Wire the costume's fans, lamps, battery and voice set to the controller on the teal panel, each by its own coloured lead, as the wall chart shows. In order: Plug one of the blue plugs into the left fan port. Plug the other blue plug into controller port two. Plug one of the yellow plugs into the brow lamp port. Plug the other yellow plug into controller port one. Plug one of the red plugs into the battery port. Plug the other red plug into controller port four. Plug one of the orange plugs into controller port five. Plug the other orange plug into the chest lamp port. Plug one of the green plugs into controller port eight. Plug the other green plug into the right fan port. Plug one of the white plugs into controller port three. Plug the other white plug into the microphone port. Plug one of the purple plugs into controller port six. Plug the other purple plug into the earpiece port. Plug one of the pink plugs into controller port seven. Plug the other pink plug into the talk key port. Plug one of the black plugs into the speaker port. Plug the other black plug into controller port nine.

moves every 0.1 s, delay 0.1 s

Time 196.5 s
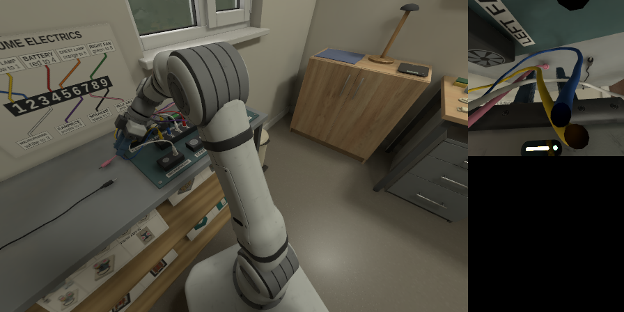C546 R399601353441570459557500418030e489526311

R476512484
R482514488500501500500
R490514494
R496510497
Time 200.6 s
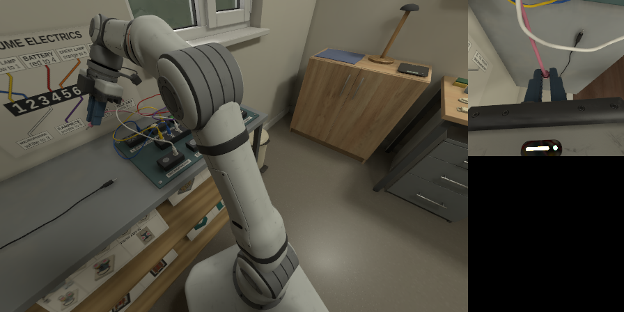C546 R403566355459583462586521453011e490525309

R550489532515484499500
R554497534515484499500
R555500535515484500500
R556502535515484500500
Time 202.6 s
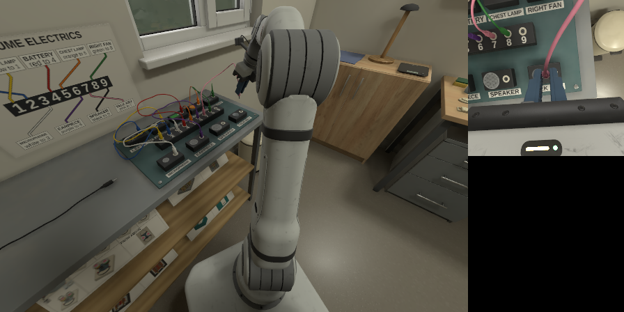C546 R507585422468591527567501575011e522522314

R504533502503497500500
R502521501
R500513500
R499508500
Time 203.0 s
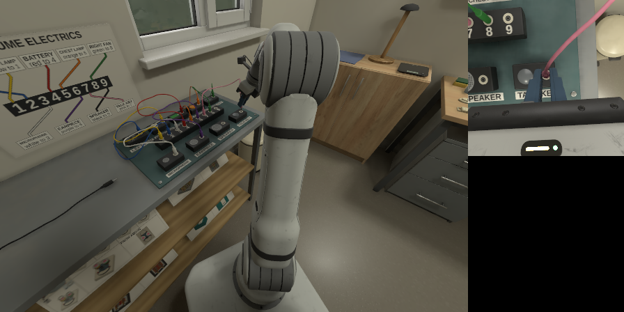C546 R508595423467590528565499576011e522522315

R500504500
R500502500
hold
hold
R501498499502500502500
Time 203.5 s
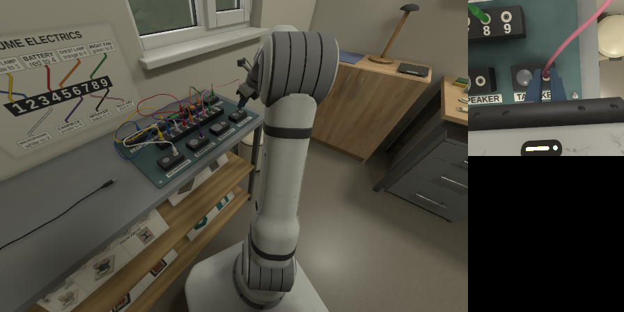C546 R508596423467590529565499576011e522523316

R501496499504500503500
R501498499
R500502500501500501500
R500505500
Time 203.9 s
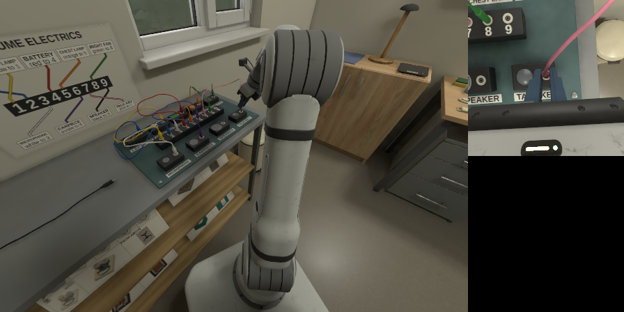C546 R508596423465588532565498576011e523522314

R500505500
hold
hold
hold
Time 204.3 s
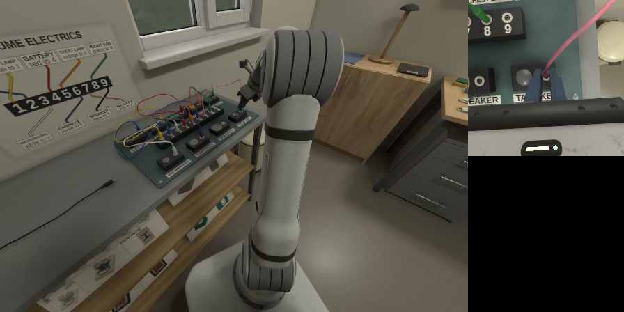C546 R508597423464588532565498576011e523522314

R500505500
R501507500500500500500
R501510500
R500511500500500500500
R500512500498500498500
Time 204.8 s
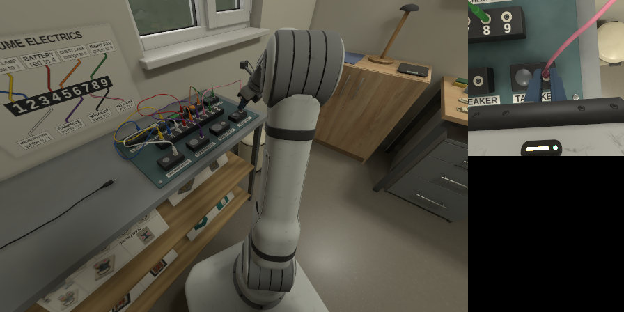C546 R508598423463587533565498576011e523522314

R500511501497500497500
R500511501496500496500
R500511501496500496500
R500508501498500498500
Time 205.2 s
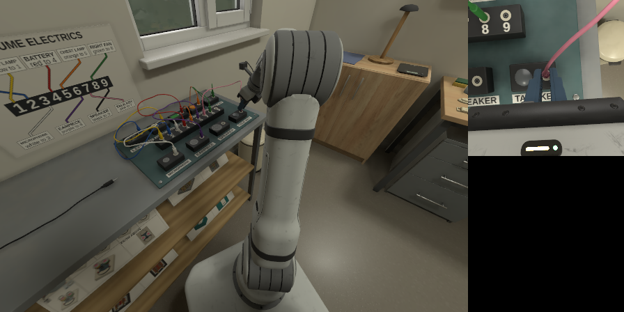C546 R508598423465588532565498576011e523522315

R500504501500500501500
hold
hold
R500505500500500500500
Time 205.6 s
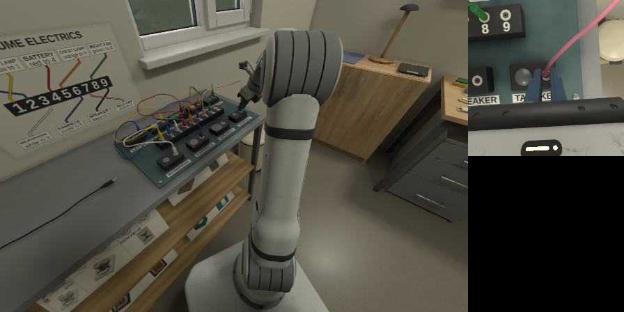C546 R508598423464588532565499576011e523522315

R500506500
R500507501499500499500
R500509501497500497500
R500510501497500496500
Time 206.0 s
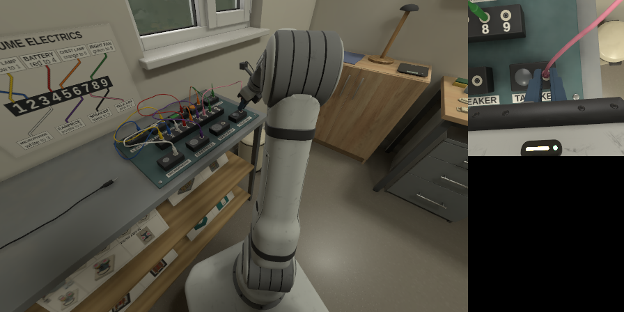C546 R508598423464588532565499576011e523522315

R499509501497500496500
R499507501496500496500
R499507501496500496500
R499508501496500496500
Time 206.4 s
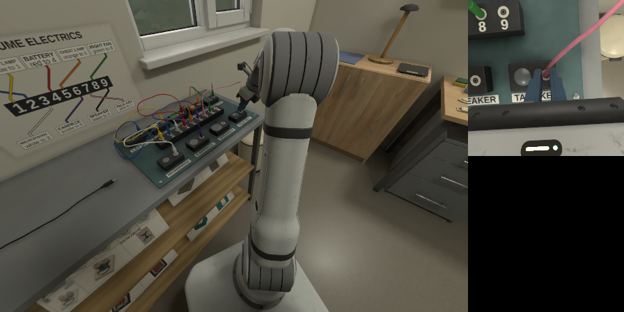C546 R508599423468590528565499576011e522523317

R499507501497500496500
R499504501499500499500
R499500501501500501500
hold
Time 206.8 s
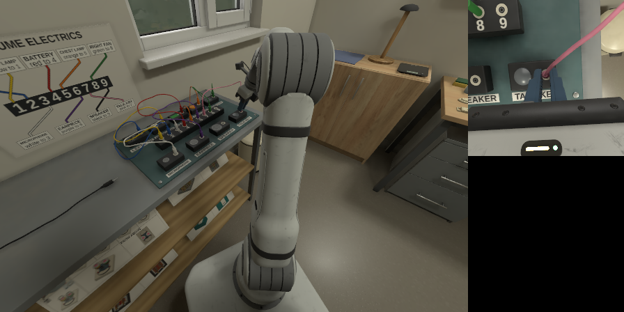C546 R508599423470592527565499576011e522523317

hold
R499502501501500502500
R499505501502500503500
R499506501
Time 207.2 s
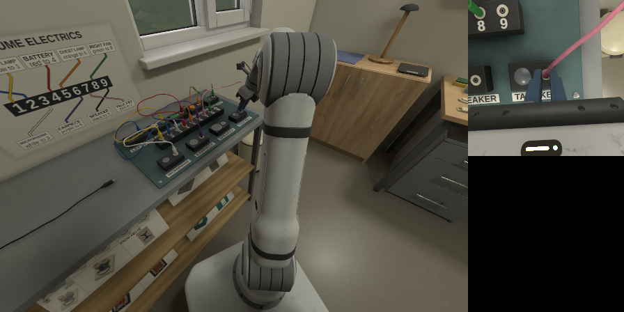C546 R508599423468590529565499576011e522523316

R499506501500500500500
R499503501500500500500
R499500501501500501500
hold
hold
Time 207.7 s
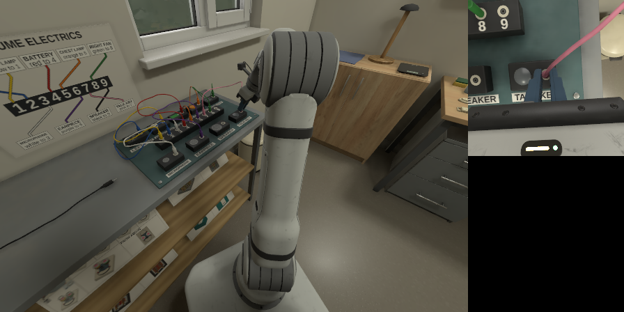C546 R508599422467590530565498576011e522522315

R499500501500500501519
hold
hold
hold
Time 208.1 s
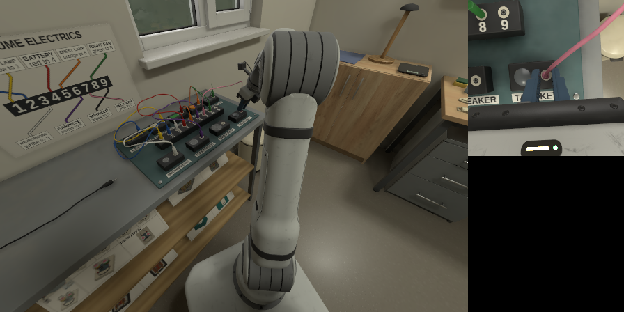C546 R508599423466589529565499576026e522523316

R500499500
R501496499
R503490498
R505479495500499499500
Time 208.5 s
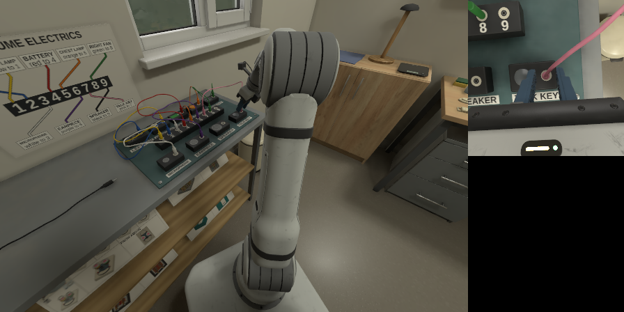C546 R508598422466589530565499576030e523522315

R505467493500498498500
R499456489501496496500
R492451486501494493500
R481454480501492490500
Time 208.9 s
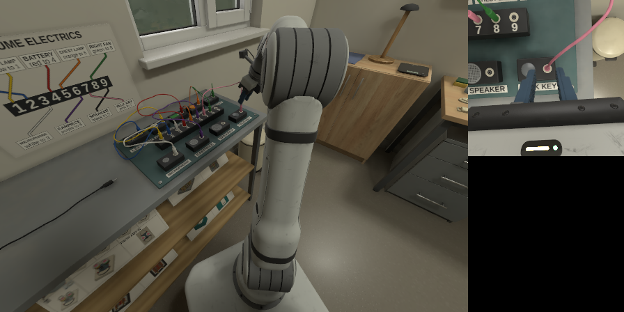C546 R509583419469590529561495579030e521520308

R473462476500490488500
R465473469500488487500
R461484465501488487500
R458492462501488487500
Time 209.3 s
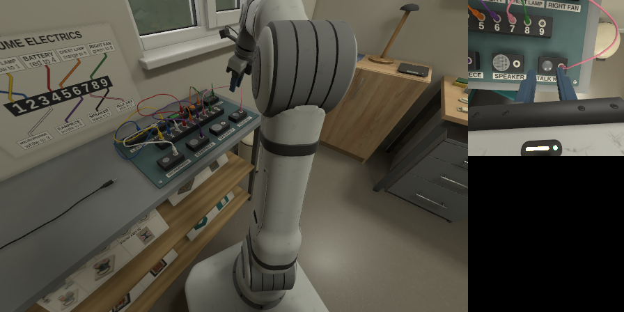C546 R497569407481595526547485587030e517517298

R456497462501488487500
R456500462500488486500
R456499461500488486500
R456499462500488487500
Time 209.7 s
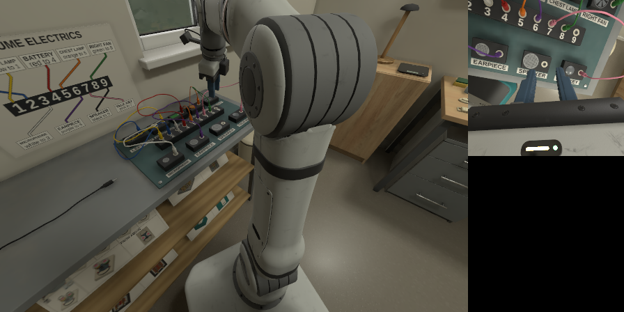C546 R479567391497597526527476593030e514516289

R456500462501488487500
R456500462501488487500
R456499461500488487500
R456499461500488487500
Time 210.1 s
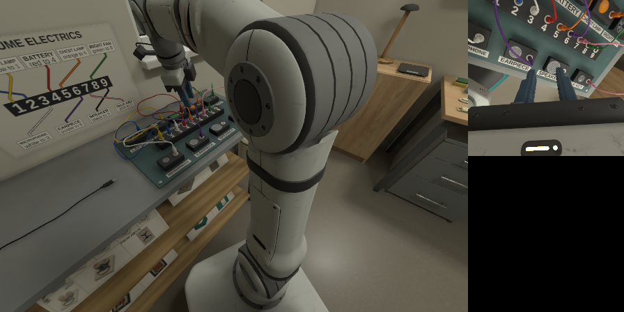C546 R460567375511595528505471596030e511515287

R456500461500488487500
R456500462500488487500
R456500462500488487500
R455500462500488487500
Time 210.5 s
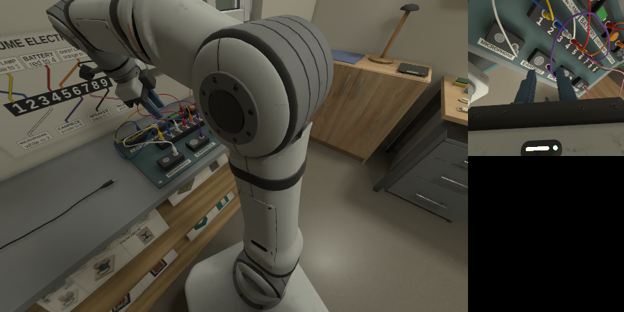C546 R441566359524591532483471594030e502517288

R455500462501488487500
R455500462501488487500
R456502462500488487500
R457506462500489486500
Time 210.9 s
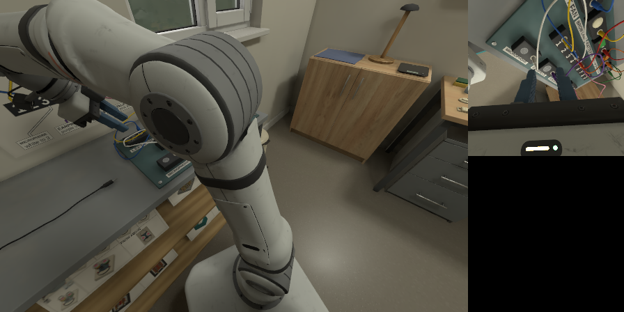C546 R422566342535585539461475589030e486521288

R457511464501489486500
R460520466501488487500
R464529469500488487500
R471539474500488487500
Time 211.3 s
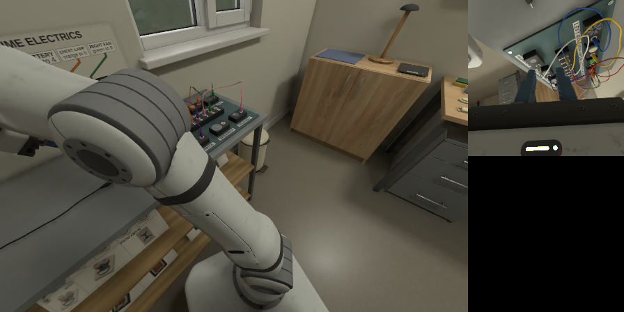C546 R405572327544576547443484580030e468529284

R476546480501488487500
R484548487501489488500
R489547492501490489500
R495535496500493492500
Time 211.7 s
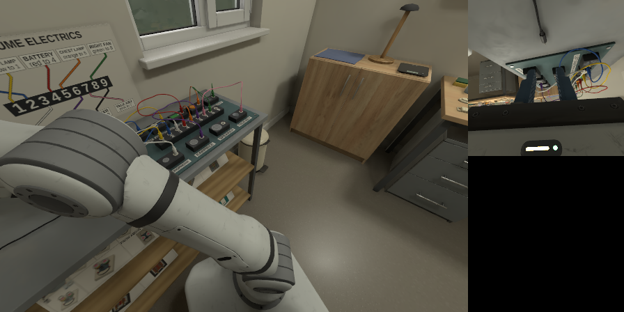C546 R395591320549567556428495569030e457537280

R498522498500496496500
R500509500
R500503500
hold
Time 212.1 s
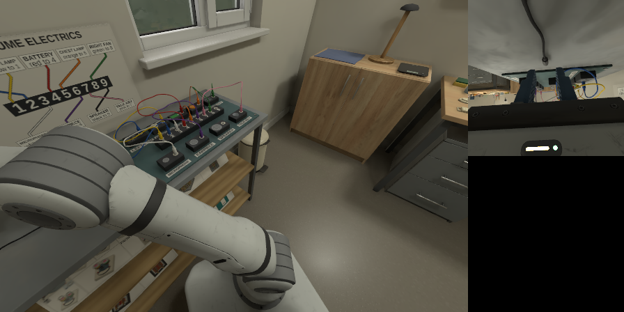C546 R394600319550564559424499565030e455539280

hold
R505503506
R511506513
R517510519
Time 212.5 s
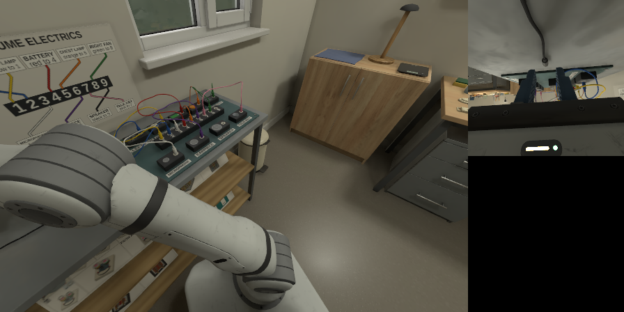C546 R396601321550564559424499565030e456538281

R518512520
R514513515500501500500
R508513508
R503510502
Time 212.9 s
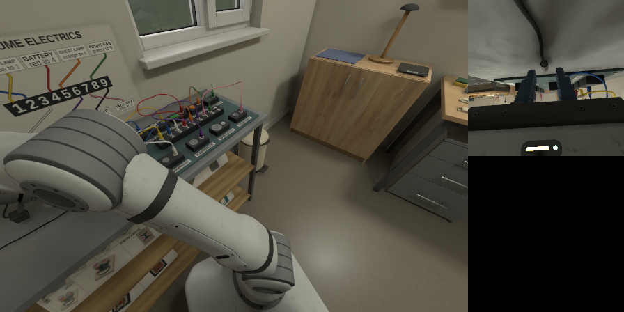C546 R402607328551564558425499566030e459536283

R501506501
R500503500
hold
hold
R500501500500500500470
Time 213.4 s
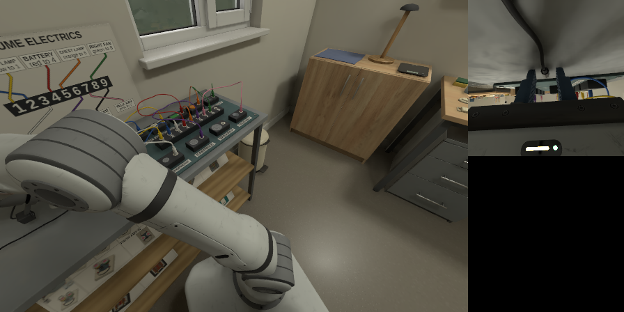C546 R402608328551564558425499566030e458536283

hold
hold
hold
hold
hold
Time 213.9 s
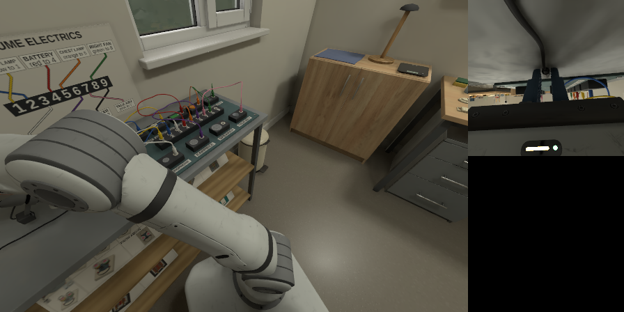C546 R402608328551564558425499566011e458536283

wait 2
R500498501
R500494501
R501483501499502503500
R502469501499504507500
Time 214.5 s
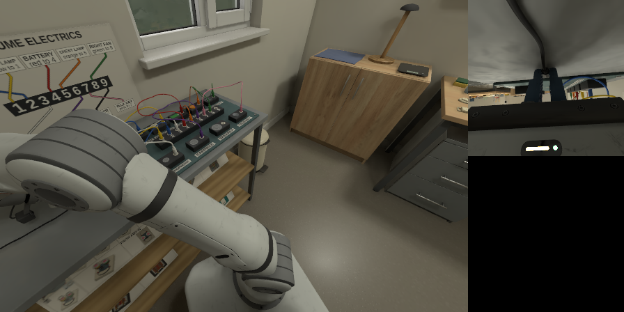C546 R402606328551564558425499566010e460535284

R505456502499507511500
R508448504499510514500
R513446508499512516500
R519447512499513517500
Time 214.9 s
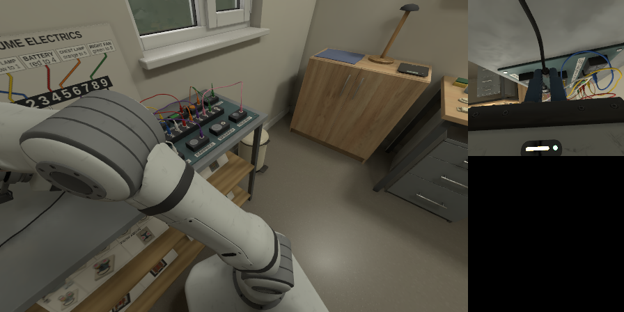C546 R405587329545573551434488575010e471528285

R526452516499513518500
R532458520499513518500
R538467523499512518500
R543477527499512517500
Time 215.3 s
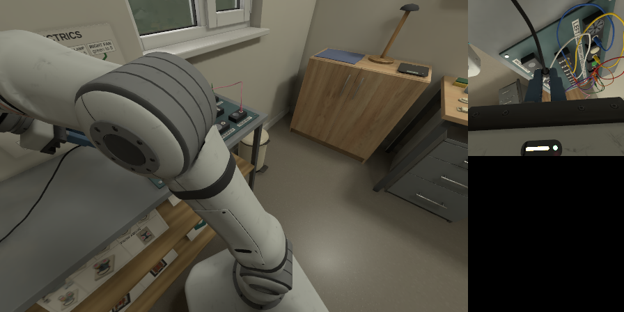C546 R417568337533585542455475586010e490520286

R547487529499513517500
R548495531499513518500
R549498531499513518500
R549499531499512518500
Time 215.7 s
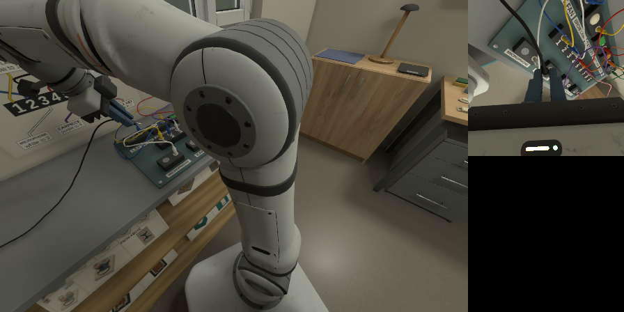C546 R437564349516592536479468592010e510515282

R549500531499512517500
R549500531499513517500
R549501532499513517500
R549501532499512518500
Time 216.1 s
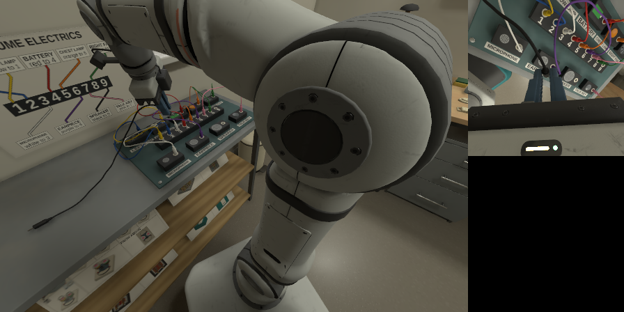C546 R457564362498595532505468595010e522515274

R548501532500512518500
R548503531500513517500
R547508531499513517500
R546515530499513517500
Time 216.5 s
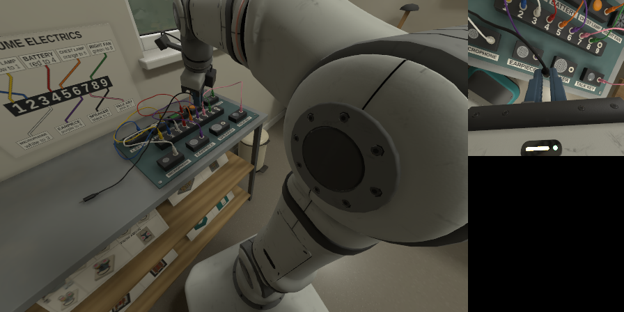C546 R478565376479592533530474592011e522515269

R542524528499513517500
R537534524499512517500
R528542521499512517500
R518546517499512517500
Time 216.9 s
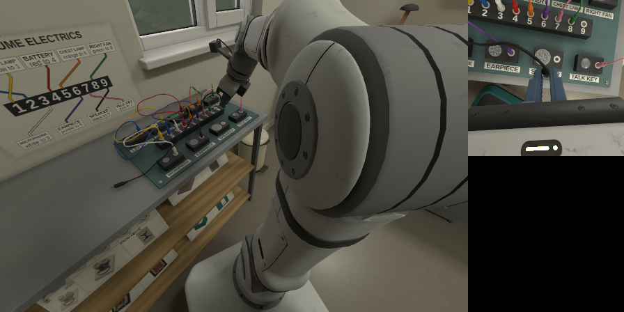C546 R495577387462585537551486585011e520515274

R505541516499511514500
R491531518499508510500
R482519519500504506500
R481509517500502503500
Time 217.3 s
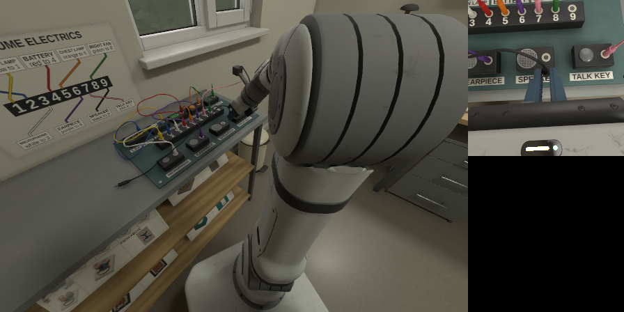C546 R495592394453578541564498577011e520515284

R485503512
R491504507
R496505503
R498507501
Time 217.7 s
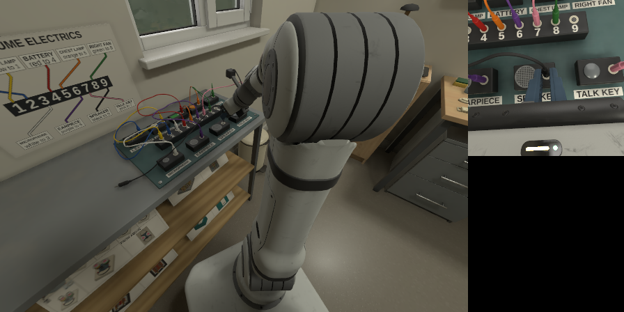C546 R490595399452577542565499576011e520515288

R499506500
R500504500
R500503500
hold
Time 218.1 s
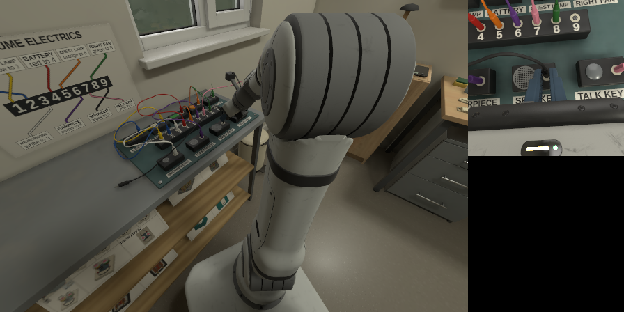C546 R489597399452577542565499576010e520515289

hold
hold
hold
hold
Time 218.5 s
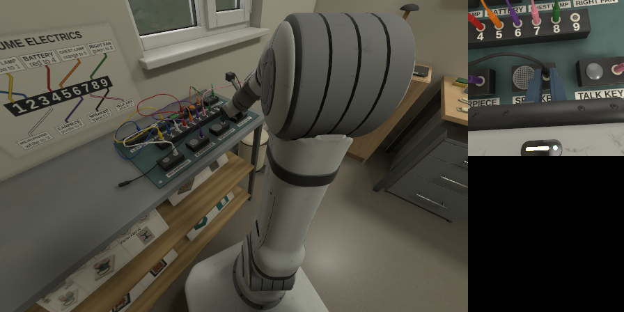C546 R489597399452577542565499576010e520515289

hold
R500504500
R500507500
R500511500499500499500
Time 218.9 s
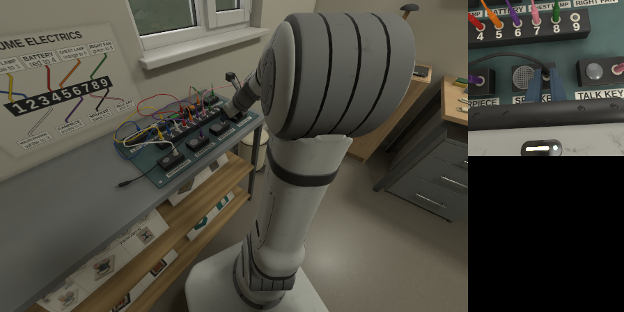C546 R490597399451576542565499576010e520515289

R500511500498500498500
R500511500
R500509500497500497500
R500503500499500499500
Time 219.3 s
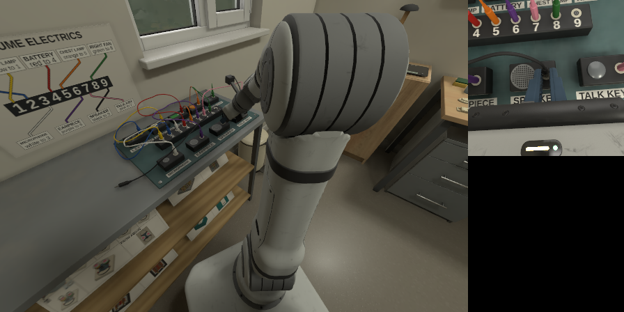C546 R489599399452577542565499576010e520515290

R500499500500500500500
hold
hold
R500498500501500501520
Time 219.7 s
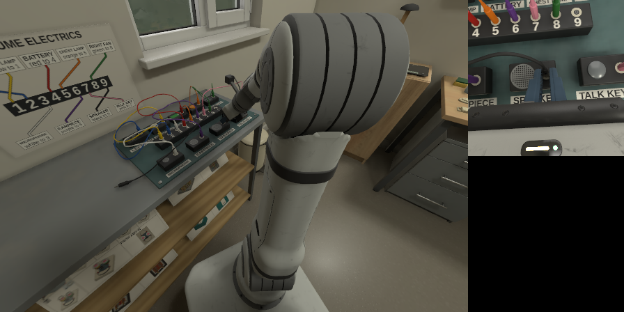C546 R490599399453578541565499576010e520515290

hold
hold
R500500500
hold
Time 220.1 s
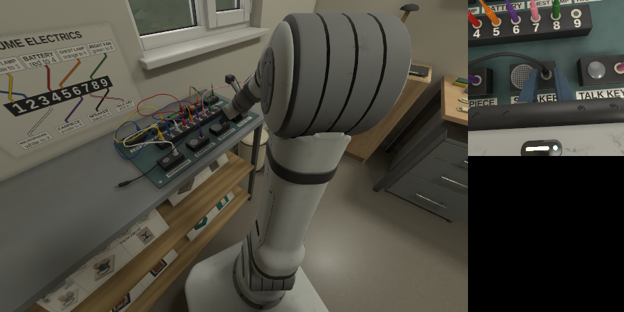C546 R490599399452577542565499576030e520515290

hold
hold
R502496498
R504491496499500500500
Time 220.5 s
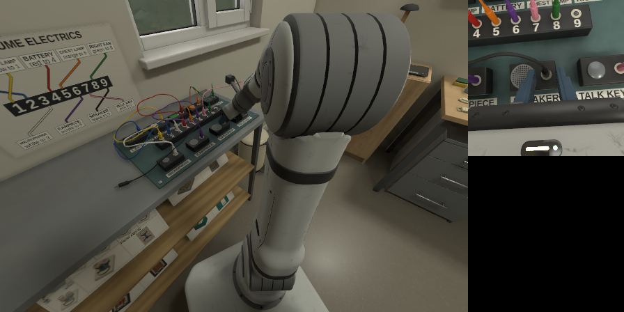C546 R490598399452577542565499576030e520515289

R507479493
R508468490497502500500
R503459488494506500500
R496455487490509501500
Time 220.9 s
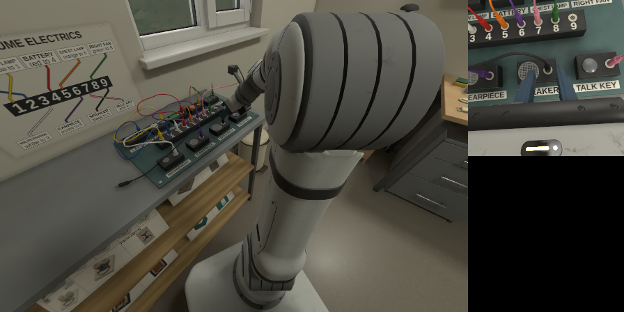C546 R492586395454579540568503573030e520515282

R488458484486512502500
R482465481482515502500
R476474477481516502500
R472481474481516502500
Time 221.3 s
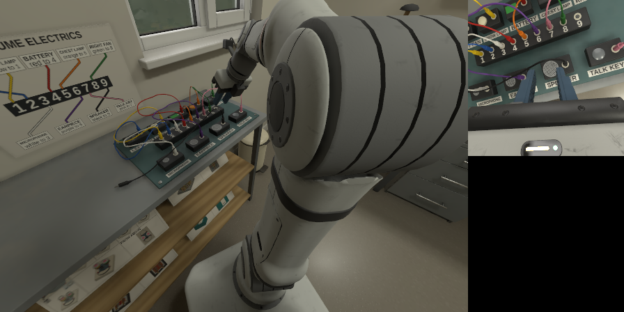C546 R485571387459586530581520555030e520515277

R469488471481516502500
R468494470481517502500
R467498469481517502500
R467498469481516502500
